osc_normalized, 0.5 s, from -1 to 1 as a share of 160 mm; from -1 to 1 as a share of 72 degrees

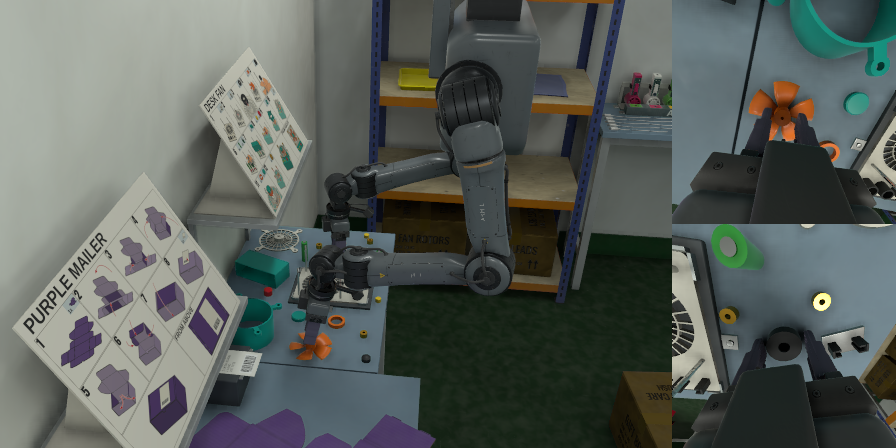R 356 -181 15, 0 0 -100, 31 -95 0, 56. L 362 234 44, 21 2 -98, 12 -99 0, 35. Base. Camera 101 1527 1134, 13 -85 -51, -99 -15 0

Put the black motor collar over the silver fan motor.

[-0.001, -0.001, 0.004, 0.000, 0.000, 0.000, 0.11, 0.000, 0.000, 0.000, 0.000, 0.000, 0.000, 0.25, 0.000, 0.000, 0.000]
